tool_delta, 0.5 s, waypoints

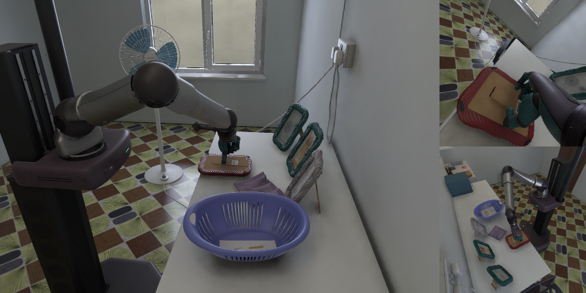R 9 584 1048, 0 100 0, 12 0 99, 29, tips 16 17 107, 16 77 107, 6 44 74, -10 40 66, -21 40 59. Camera 617, -1 45 89, 100 2 0

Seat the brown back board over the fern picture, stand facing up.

R500499399500500500499t500500500i500499500m500500500r500500500l500500500
